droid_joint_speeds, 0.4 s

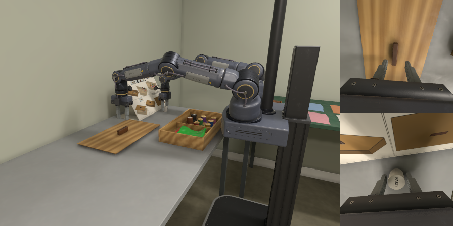R joints 5 79 -11 33 -10 65 1, 680 -263 26, 1 0 -100, -7 -100 0, 48. L joints 8 73 15 33 -36 75 -85, 686 247 107, 0 0 -100, -100 1 0, 44. Torso joints 580. Base. Camera -59 1230 510, 40 -86 -30, -91 -42 1

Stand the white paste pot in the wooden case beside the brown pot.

[0.00, 0.01, 0.00, -0.01, 0.00, 0.00, 0.00, 0.56, 0.00, 0.00, 0.00, 0.00, 0.00, 0.00, 0.00, 0.60, 0.000, 0.000, 0.000, 0.000]
